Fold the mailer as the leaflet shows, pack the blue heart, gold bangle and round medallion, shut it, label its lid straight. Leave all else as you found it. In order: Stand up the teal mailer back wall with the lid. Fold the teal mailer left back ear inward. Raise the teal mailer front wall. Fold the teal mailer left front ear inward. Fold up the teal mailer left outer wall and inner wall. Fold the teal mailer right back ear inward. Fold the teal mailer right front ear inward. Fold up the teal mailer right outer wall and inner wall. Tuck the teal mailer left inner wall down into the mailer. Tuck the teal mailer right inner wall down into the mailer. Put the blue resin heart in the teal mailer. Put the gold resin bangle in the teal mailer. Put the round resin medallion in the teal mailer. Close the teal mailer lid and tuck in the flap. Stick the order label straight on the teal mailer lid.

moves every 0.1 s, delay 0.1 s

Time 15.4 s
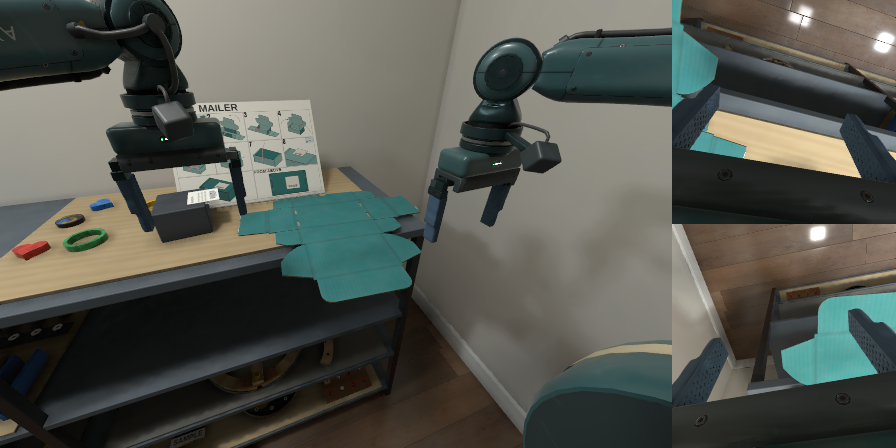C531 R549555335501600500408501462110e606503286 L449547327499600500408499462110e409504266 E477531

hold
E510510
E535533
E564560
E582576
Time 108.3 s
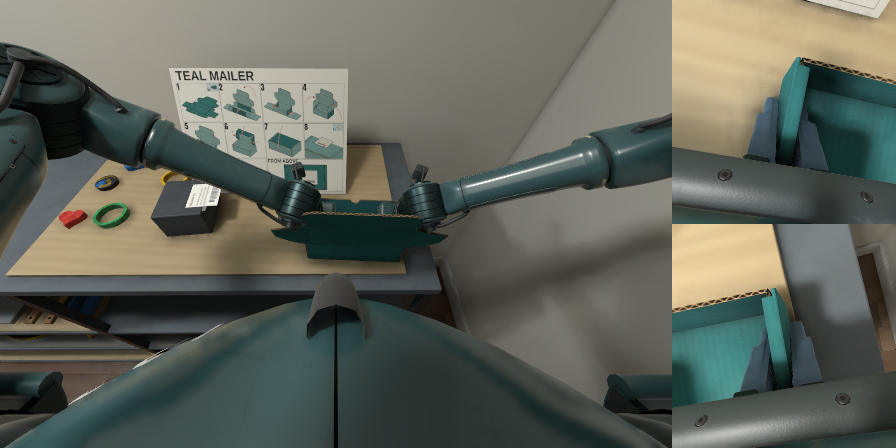C552 R535622346501586551600500498013e596534303 L484622345503586550600499496012e423531311 E500552

R505452506485502501500e511477491 L498453508484500501500e486479493
R504445501479500501500e514489490 L495448502478500501540e481492493
R520451497477498502500e519492485 L478457499480499500540e473495490
R542461494480497502500 L454473497488497500540
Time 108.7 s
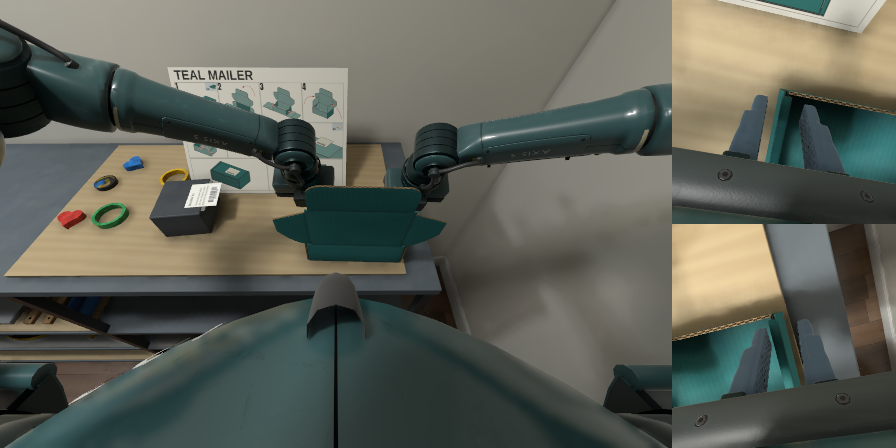C552 R537605347502595530600499495026e599526300 L483605347501596529600500496035e418523308 E500552

R559469491484497501500 L437487494495495501532
R564474489487496500500 L431494492499495501500
R546484492491497500500 L429497493501495501500
R521494497496499500500 L429498493502494501500e451501459
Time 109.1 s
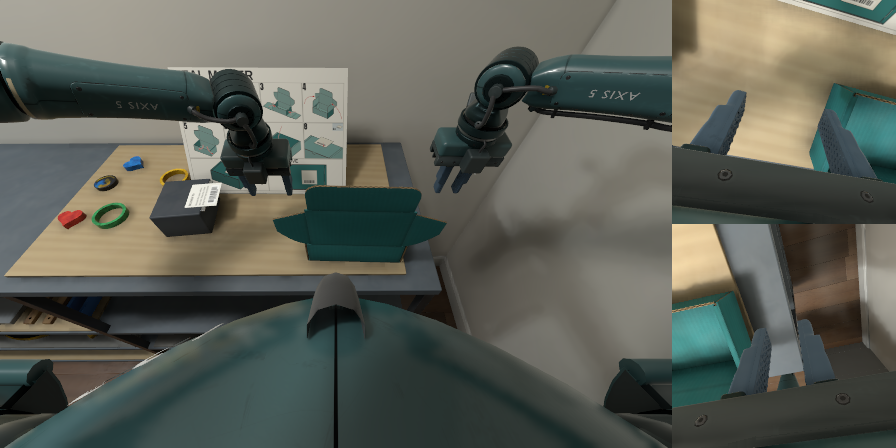C552 R559591343500600505600500500026e612523288 L460597344500598519600500501071e398521298 E500552

L429499493502494501500e457502457
L429500493502494501500e461507455
L429500493501495501500e466511455
L430501492501495501500e471513455
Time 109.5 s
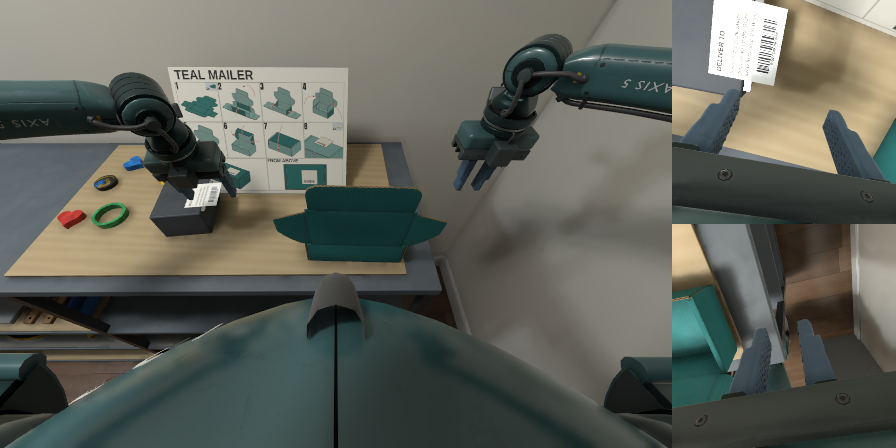C552 R565589342500600502600500501026e614523286 L430596341498598522600500510076e379523279 E500552

L430504492501494501500e476514456
L430505492502494500500e481515458
L430505492502495500500e485514460
L430506492501495501500
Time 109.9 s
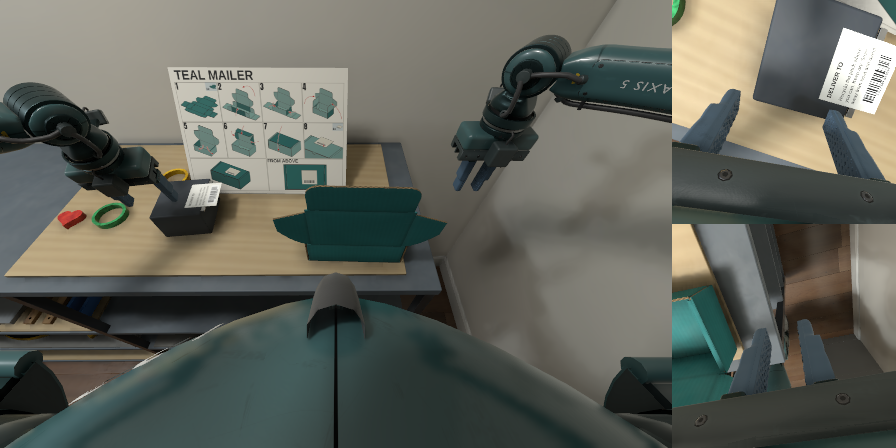C552 R564589342500600502600500501026e614523286 L400597338496597524598500517076e368529260 E500552

R500501500 L431508492501494501500
L431509492502494501500
L431511492502495501500
L432511493502495501500
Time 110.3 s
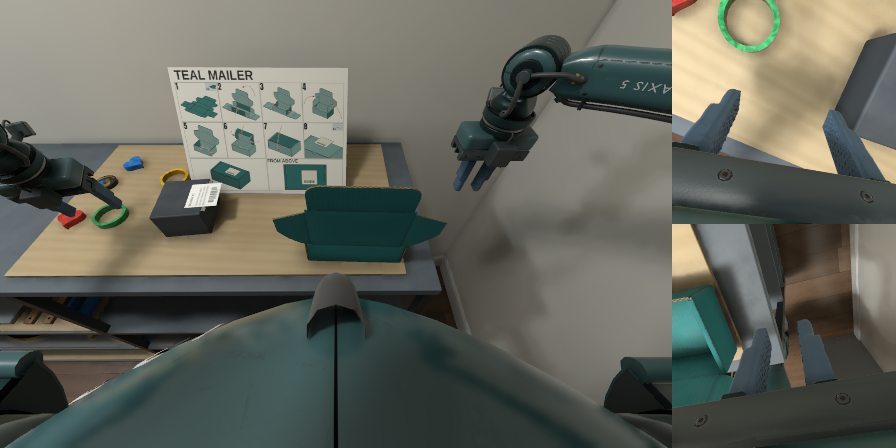C552 R564589342500600502600500501026e614523286 L371600334494597525597500525076e365534247 E500552

L432511493502495501500
L432512492502495501500
L433512493502495500500
L434511494502495500500
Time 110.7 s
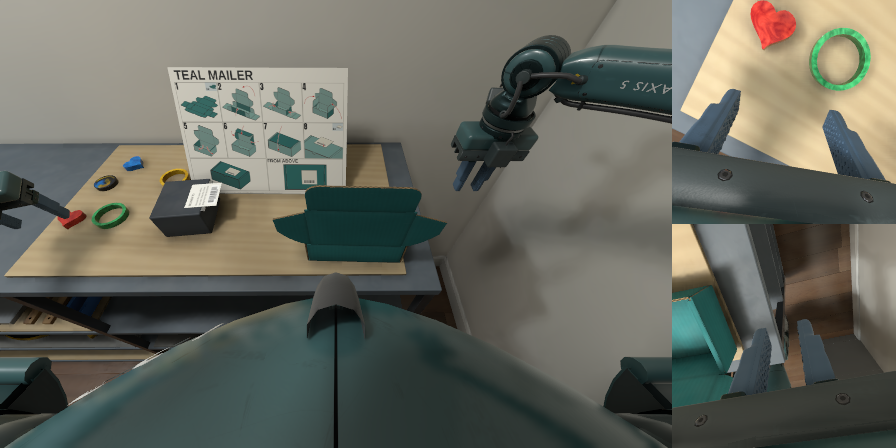C552 R564589342500600502600500501026e614523286 L338606331491596528594500533076e365536247 E500552

L453507496501496501500
L480503499
hold
hold
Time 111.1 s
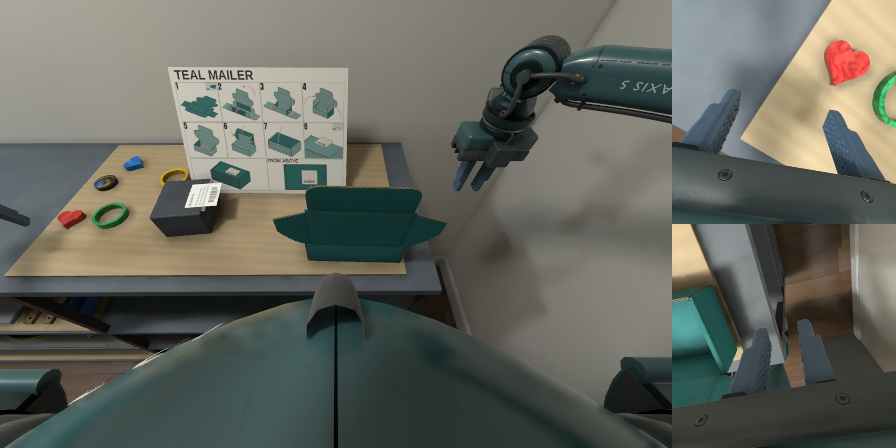C552 R564589342500600502600500501026e614523286 L321608329489595528593499537076e366536252 E500552

hold
hold
hold
R500500499 L500501499
hold
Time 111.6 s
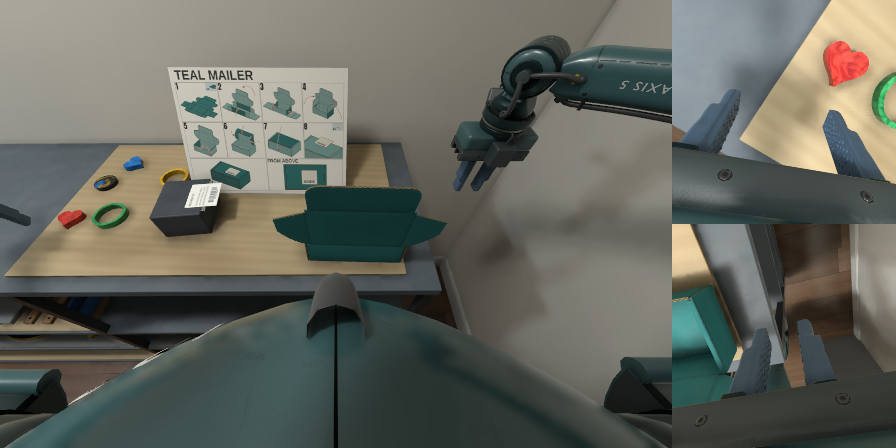C552 R564589342500600502600500501026e614523286 L322608329489595528593500537076e366536252 E500552

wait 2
B500501499
B499504493
B498510483
B497517472
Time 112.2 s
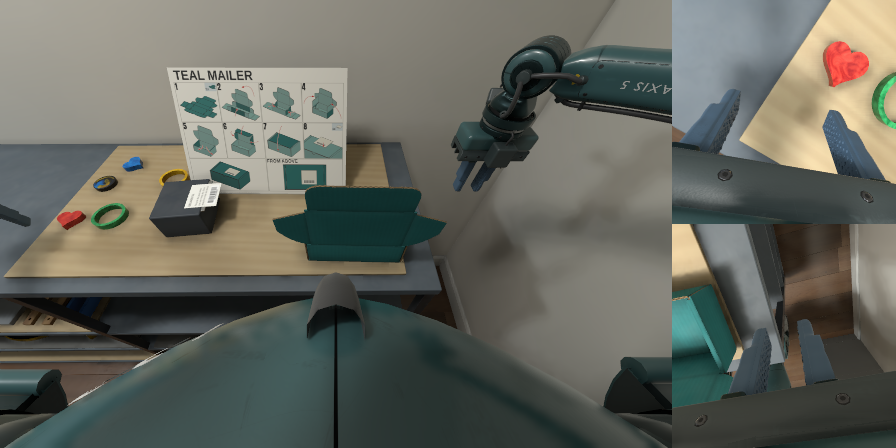C552 R564589342500600502600500501026e614523286 L321608329489595528593500537076e366536252 E500552

B497524463
B496528456
R499500500 B496532450
B495534446
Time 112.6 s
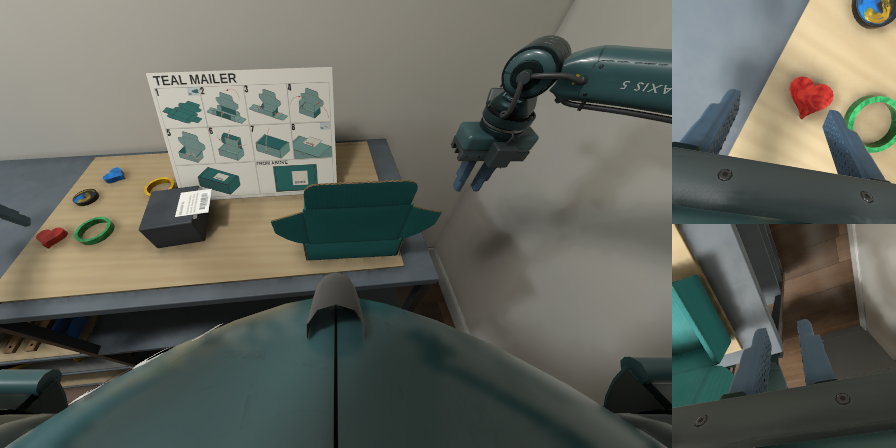C552 R564589342500600502600500501026e614523286 L322608329489595528593500537076e366536252 E500552

B495536444
B496535444
B496534447
B496530452
